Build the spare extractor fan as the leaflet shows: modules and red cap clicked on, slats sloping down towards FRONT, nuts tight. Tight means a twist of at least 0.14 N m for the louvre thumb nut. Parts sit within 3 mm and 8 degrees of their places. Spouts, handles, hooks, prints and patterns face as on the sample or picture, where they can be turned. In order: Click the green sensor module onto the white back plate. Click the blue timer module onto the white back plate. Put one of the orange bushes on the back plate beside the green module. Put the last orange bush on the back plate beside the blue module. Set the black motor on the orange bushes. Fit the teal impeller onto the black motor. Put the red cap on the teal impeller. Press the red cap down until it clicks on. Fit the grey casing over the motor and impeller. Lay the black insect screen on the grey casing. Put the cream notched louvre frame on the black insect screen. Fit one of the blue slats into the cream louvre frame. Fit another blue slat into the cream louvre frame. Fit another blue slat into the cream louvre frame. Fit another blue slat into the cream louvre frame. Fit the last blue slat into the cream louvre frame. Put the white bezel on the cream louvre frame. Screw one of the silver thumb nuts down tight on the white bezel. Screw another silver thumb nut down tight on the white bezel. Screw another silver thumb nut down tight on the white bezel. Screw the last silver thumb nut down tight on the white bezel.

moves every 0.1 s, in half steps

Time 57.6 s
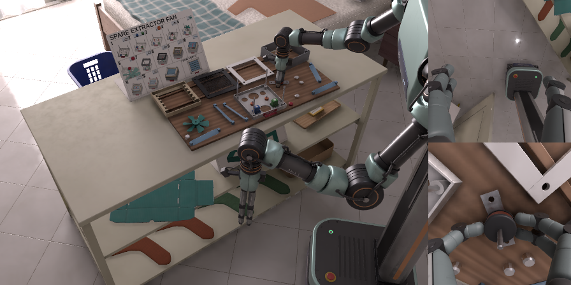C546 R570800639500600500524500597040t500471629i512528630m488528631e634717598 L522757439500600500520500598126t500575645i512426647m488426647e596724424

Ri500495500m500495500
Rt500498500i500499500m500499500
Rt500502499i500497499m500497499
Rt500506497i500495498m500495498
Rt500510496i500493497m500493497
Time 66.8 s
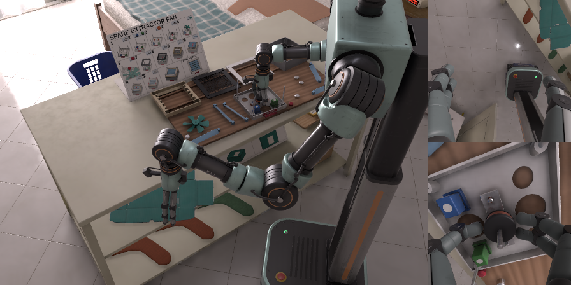C546 R545797604499600501477498597043t500469630i512529631m488528631e623723591 L468757439500600500520500598126t500575645i512426647m488426647e541724425

R502494500
R502484500
R502472500
R502460500
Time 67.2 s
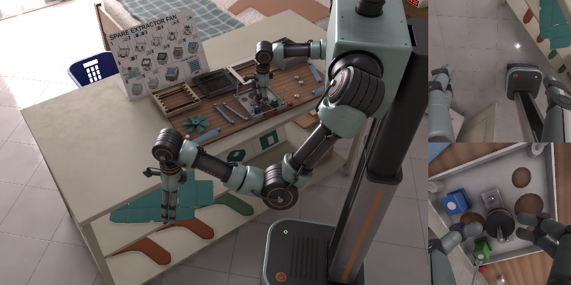C546 R545794604499600501477499597045t500469630i512530631m488530631e623722593 L467757439500600500520500598126t500575645i512426647m488426647e541724425

R502458500
R502466500
R502480500
hold
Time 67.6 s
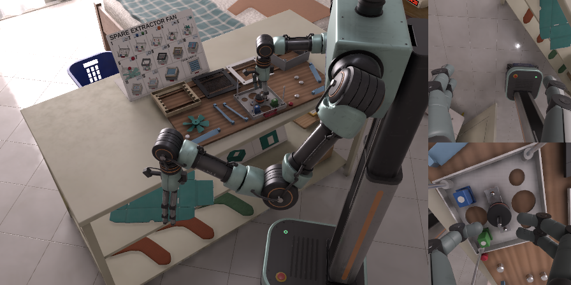C546 R545788604499600501477498597045t500469630i512530631m488530631e624719597 L468757439500600500520500598126t500575645i512426647m488426647e541724425

hold
hold
Rt500499502i500501502m500502502
Rt500490510i500511510m500511510
Rt500475516i500527516m500527516
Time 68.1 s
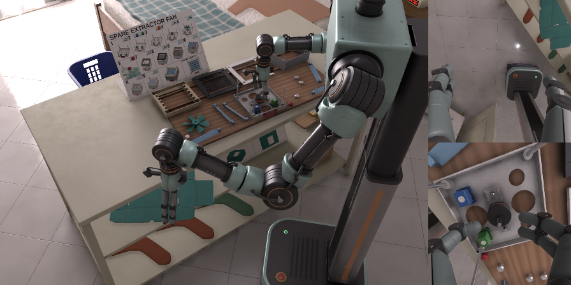C546 R545787604499600501477499597057t500463636i512537637m488537637e624719597 L468757439500600500520500598126t500575645i512426647m488426647e541724425

Rt500467514i500533514m500533514
Rt500467507i500528507m500528507
R502496498t500479500i500515501
Ri500510499m500510499
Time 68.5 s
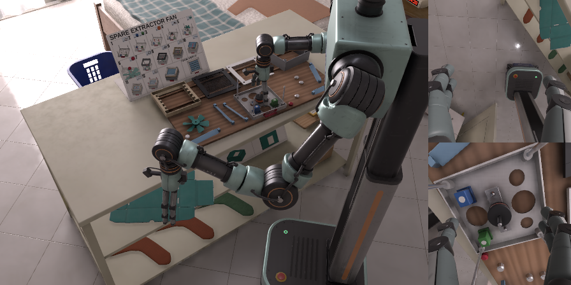C546 R545787604499600501477499597123t500428647i512569648m488568648e624719597 L468757439500600500520500598126t500575645i512426647m488426647e541724425

R502498500t500497499
hold
R502492500t500509500i500491500m500491500
R502480500t500512500i500488500m500488500
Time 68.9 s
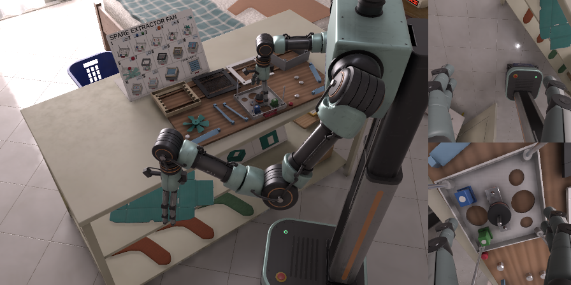C546 R545787604499600501477499597126t500427646i512572647m488572647e624718597 L468757439500600500520500598126t500575645i512426647m488426647e541724425

R502462500500496500500t500511499i500489499m500489499
R502444500500488500500t500508499i500490499m500490499
R490430492500474502500t500507500i500489500m500489500
R469416482500460502500t500506500i500488500m500488500
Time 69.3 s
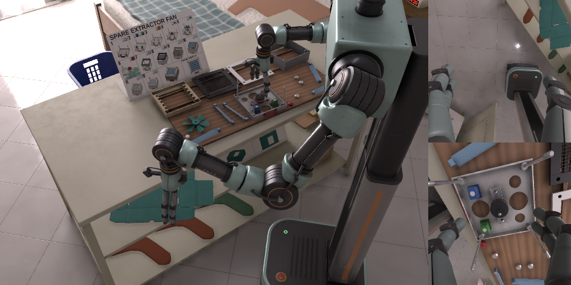C546 R543773603498600501464498593097t500441646i512555647m488555647e625713604 L468757439500600500520500598126t500575645i512426647m488426647e541724425

R446428471500452502500t500506500i500488500m500489500
R425458457500450502500t500507500i500495500m500495500
R409486449500450502500t500507500i500496500m500496500
R399504443503446503500t500508500
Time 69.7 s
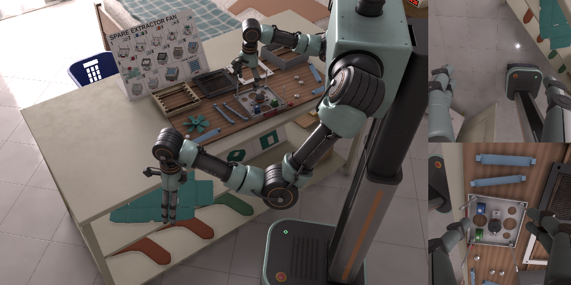C546 R529766595496600500436497577082t500448646i512547647m488547647e609725592 L468757439500600500520500598126t500575645i512426647m488426647e541724425

R399516441503444503500t500499500i500496500m500496500
R399522441503444503500t500498500i500499500m500499500
R399526443503444503500t500499500i500499500m500499500
R400528446503444503500t500507500i500496500m500496500
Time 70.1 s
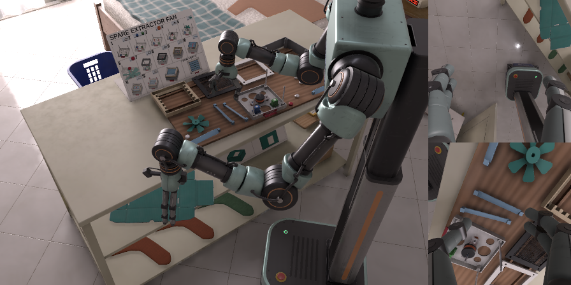C546 R506771583494600500411495545079t500449646i512545647m488545647e586731569 L467757439500600500520500598126t500575645i512426647m488426647e541724425

R402534446505444505500t500502500i500500499m500501500
R407544449505446505500t500505500i500497500m500497500
R423552456503450505500t500501500i500502500m500502500
R444558469503458503500
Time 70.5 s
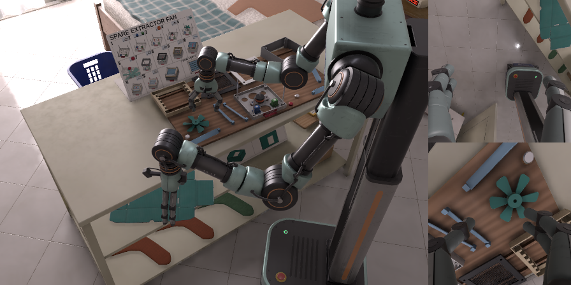C546 R485781571492600499400492503073t500454646i512544646m488544647e569727557 L467757439500600500520500598126t500575645i512426647m488426647e541724425

R467556483503470503500
R486542493501482504500
R500524500
R502510502
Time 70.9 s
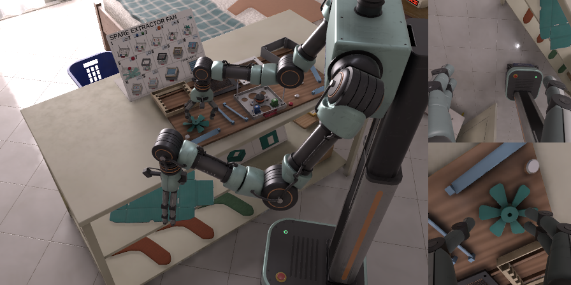C546 R481790569491600499401491492074t500454646i512545646m488545647e565725556 L468757439500600500520500598126t500575645i512426647m488426647e542724425

hold
hold
R502504500500500500500
R502512502
R502520502
